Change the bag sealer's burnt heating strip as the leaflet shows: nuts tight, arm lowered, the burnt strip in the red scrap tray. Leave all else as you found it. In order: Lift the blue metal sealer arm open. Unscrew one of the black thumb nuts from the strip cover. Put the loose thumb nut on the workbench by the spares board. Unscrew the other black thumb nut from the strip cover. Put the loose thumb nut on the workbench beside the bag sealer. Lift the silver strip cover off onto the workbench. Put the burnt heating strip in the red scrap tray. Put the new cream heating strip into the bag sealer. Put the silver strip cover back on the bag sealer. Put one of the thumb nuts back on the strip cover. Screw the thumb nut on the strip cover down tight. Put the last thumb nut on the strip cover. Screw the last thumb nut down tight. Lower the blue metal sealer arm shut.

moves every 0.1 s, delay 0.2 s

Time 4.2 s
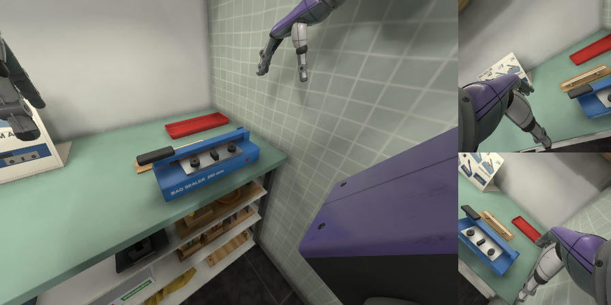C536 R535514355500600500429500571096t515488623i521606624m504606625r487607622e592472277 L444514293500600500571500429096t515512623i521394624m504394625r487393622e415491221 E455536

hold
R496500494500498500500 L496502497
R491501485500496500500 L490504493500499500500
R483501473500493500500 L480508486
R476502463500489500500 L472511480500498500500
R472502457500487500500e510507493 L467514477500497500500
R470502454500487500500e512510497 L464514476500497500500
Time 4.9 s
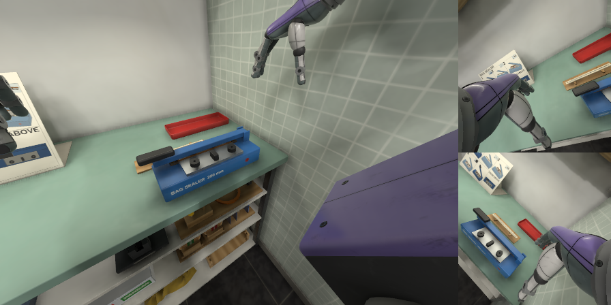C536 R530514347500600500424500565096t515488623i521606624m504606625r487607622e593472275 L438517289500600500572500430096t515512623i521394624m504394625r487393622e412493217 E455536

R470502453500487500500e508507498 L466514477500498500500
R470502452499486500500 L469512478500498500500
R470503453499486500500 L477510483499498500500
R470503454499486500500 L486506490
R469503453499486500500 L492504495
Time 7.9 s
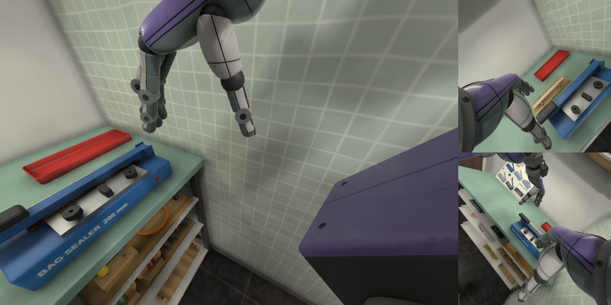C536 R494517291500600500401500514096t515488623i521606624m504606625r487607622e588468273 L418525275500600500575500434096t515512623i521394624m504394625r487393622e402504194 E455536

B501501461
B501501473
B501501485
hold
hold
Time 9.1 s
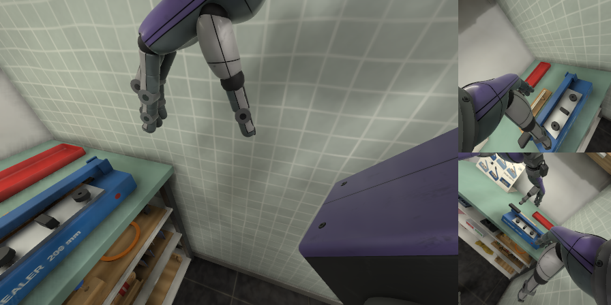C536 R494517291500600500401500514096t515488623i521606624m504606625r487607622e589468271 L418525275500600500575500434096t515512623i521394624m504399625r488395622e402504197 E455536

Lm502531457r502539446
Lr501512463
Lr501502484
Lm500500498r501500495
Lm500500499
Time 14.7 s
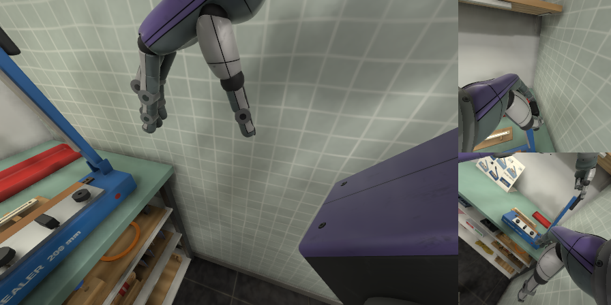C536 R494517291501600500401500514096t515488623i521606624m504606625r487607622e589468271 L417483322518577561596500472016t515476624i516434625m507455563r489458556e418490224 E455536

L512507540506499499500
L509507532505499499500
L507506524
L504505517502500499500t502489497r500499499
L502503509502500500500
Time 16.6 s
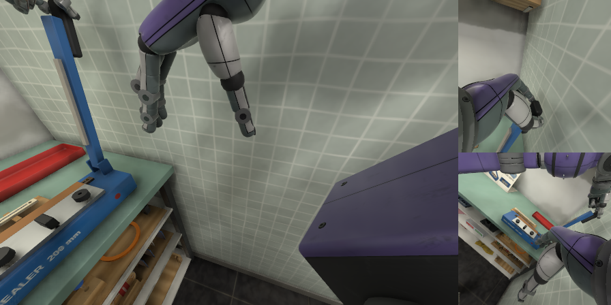C536 R494517291500600500401500514096t515488623i521606624m504606625r487607622e589468271 L424486347520570569596500472017t515477624i516434625m507455563r489457555e432492242 E455536

E607502
E632502
E647502
E650502
E640502
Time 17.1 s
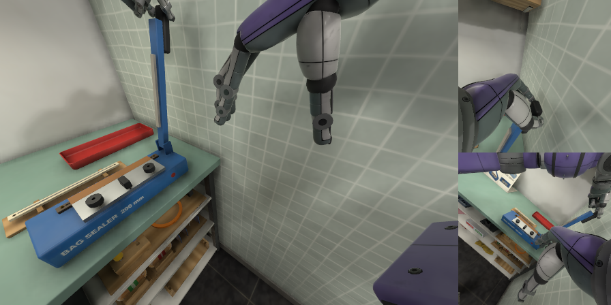C537 R518517290500600500414500551096t515488623i521606624m504606625r487607622e599468235 L475486368545570556578500437017t515477624i516434625m507455563r489457555e443492268 E477537

E618502
E586501
E550501
hold
hold
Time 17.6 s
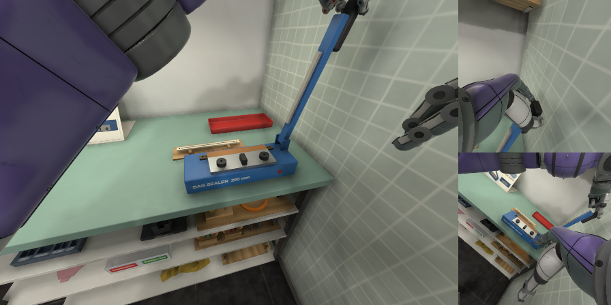C537 R554517266500600500466500594096t515488623i521606624m504606625r487607622e582468172 L571486354570570514520500402017t515477624i516434625m507455563r489457555e482492297 E517537

hold
hold
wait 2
L501500501t502492499i501506499
Lt500498500i500501500
Lt500501500i500499500
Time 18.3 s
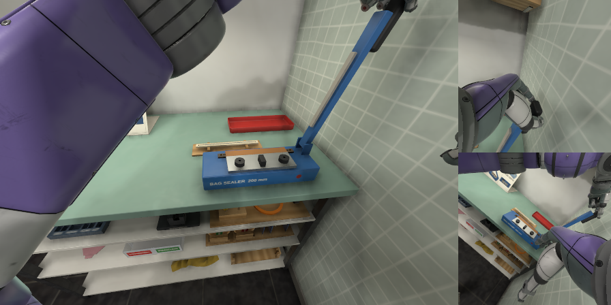C537 R557517262500600500474500597096t515488623i521606624m504606625r487607622e577468166 L581486348571570509512500401017t515477624i516434625m507455563r489457555e488492299 E522537

L500500500t500501500i500498500
Lt500501500i500498500
L498500500t500502500i500497500
L490498499t500506500i500492500m500501503r500501503
L479495497t500502500i500496500m500501505r500502504
L465495495500502501500t500499500m500500506r500501505
L457498493501505503500t500496500m500500506r500501505
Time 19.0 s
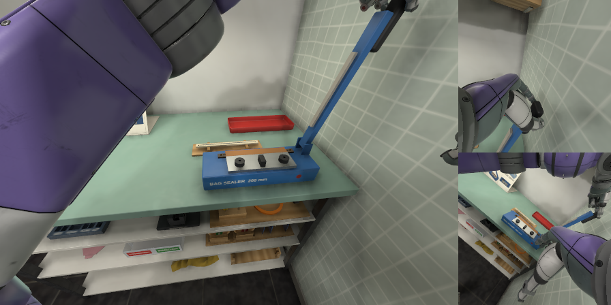C537 R557517262500600500474500597096t515488623i521606624m504606625r487607622e577468166 L580486348571569509512500401023t515481624i516430626m507455564r489457556e486492300 E522537

L461511493503510507500m500500505r500501505
L472523492504514509500m500501504r501501505e462512514
L483531493505516510500i499500500e471515512
L488532493505516511500m500500502
L490533493505516511500r500500501
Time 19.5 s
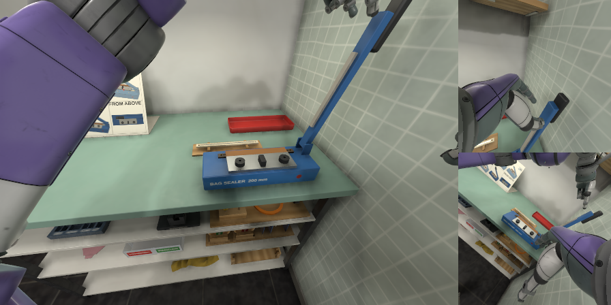C537 R557517262500600500474500597096t515488623i521606624m504606625r487607622e577468166 L562489344567574504500505400022t515479624i516428626m507456572r490459564e466496308 E522537

L490533493505516510500
L490533493505516510500
L490533493505515510500
L491533493505515510500
L491532493505515510500e487512503
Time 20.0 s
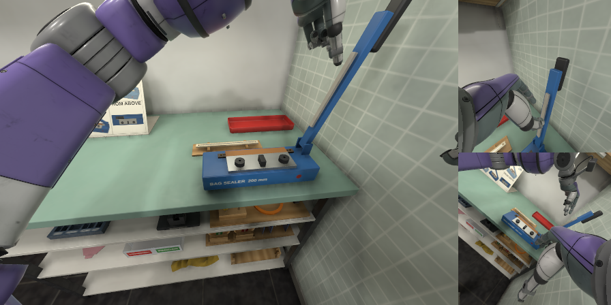C537 R557517262500600500474500597096t515488623i521606624m504606625r487607622e577468166 L555506340552585495470512405022t515479624i515427626m507457574r490460566e457505312 E522537

L491532493505515510500e487510502
L490533493505516510500
L490534492505516510500
L490533493505515510500
L491533492505515510500
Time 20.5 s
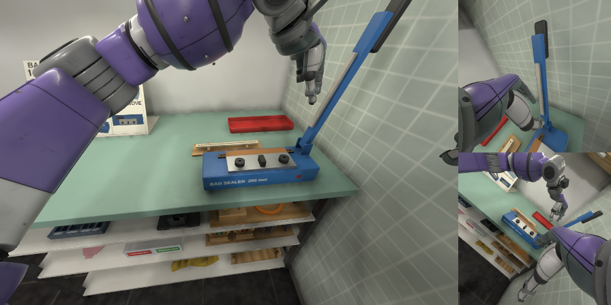C537 R557517262500600500474500597096t515488623i521606624m504606625r487607622e577468166 L550524336533594492443513419022t515479624i515427626m507457574r490460566e450512314 E522537

L491532492505516510500
L490533492505516510500
L490533492505515510500
L491530492504514510500e495506500
L492528493504513509500
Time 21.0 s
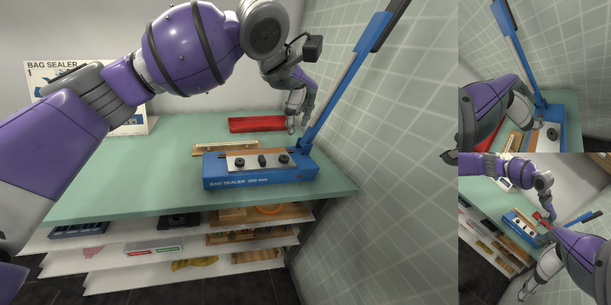C537 R557517262500600500474500597096t515488623i521606624m504606625r487607622e577468166 L544541332514599495421508439022t515479624i515427626m507457574r490460566e446519315 E522537

L495520495503509506500
L497512497502505503500
L498505499501503502500
hold
L500500500
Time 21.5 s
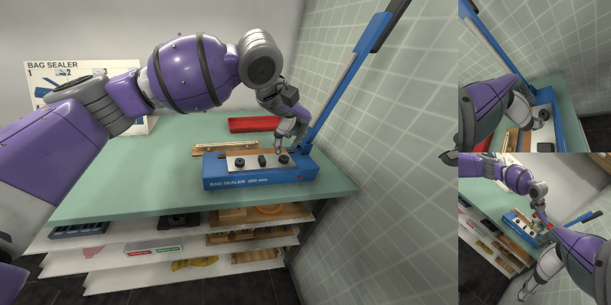C537 R557517262500600500474500597096t515488623i521606624m504606625r487607622e577468166 L540554330501600500410501455022t515479624i515427626m507457574r490460566e444523315 E522537

hold
hold
hold
L501500500
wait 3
L500503499500503500500
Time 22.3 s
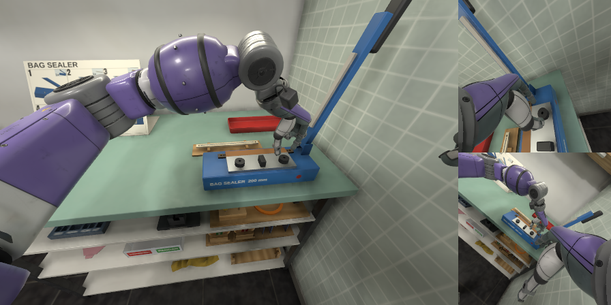C537 R557517262500600500474500597096t515488623i521606624m504606625r487607622e577468166 L540554329500600500410500457022t515479624i515427626m507457574r490460566e445523315 E522537

L500506499500506500500
L500509500500510500500
L500511500500514500500
L500512499500515500500
L500510499500513499500t500498500i500502500
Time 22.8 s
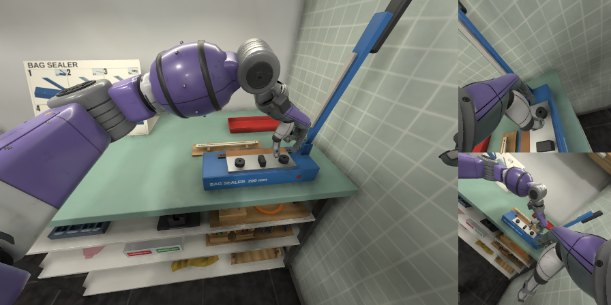C537 R557517262500600500474500597096t515488623i521606624m504606625r487607622e577468166 L540557329500600500406500467022t515479624i515427626m507457574r490460566e444525315 E522537

L500508500500509500500t501495499i501506499m500500499
L500505500500510500500t500498500i500502500m499500500
L501503499499524500500
L500501500499541500500
L500500500500553500500
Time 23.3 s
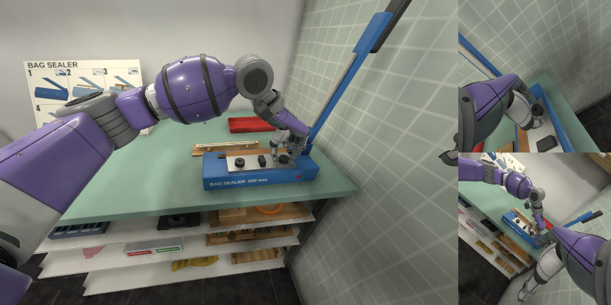C537 R557517262500600500474500597096t515488623i521606624m504606625r487607622e577468166 L540561329500600500401500489017t515476624i515431625m506457574r490460566e444529316 E522537

L501500500501556500500t500499500i500503500
L501500500500559500500t500495500i500506500e554495498
L501500500500557500500
L500500500500546500500t500495500i500506500
L500499499501530501500t500496500e534487492
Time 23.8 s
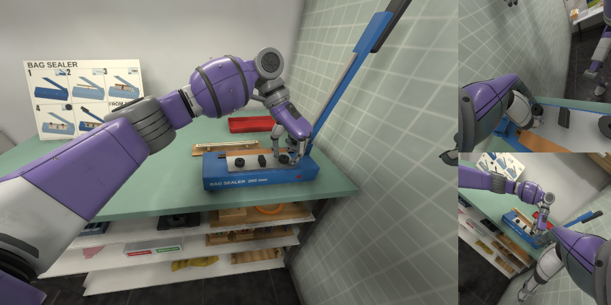C537 R557517262500600500474500597096t515488623i521606624m504606625r487607622e577467166 L540561329501600499434501575014t515474624i515433626m506457574r490460566e462532316 E522537

L500500500501497501500t500497499i500505499e494490501
L500500501501465501500t500491498i501509497m500500498r500500498e458502508
L498500501500447501500t500485495i502514495m501500497r500500497
L499500500500442500500
L499499500500441500500t502485496i502515495m500500497r500500497
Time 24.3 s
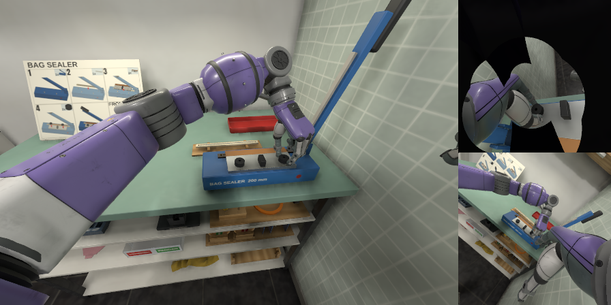C537 R557517262500600500474500597096t515488623i521606624m504606625r487607622e577468166 L540561329500600500436500577011t515472624i515437626m506457573r490459565e469528315 E522537

L499499500500442499500t503486496m500500497r500500497e456490498
L499499500500445499500m500500497
L500499500500447499500m500500497r500500497
L500499499500448499500e493477497
L500499499501449499500t504486497m500500497r500499497
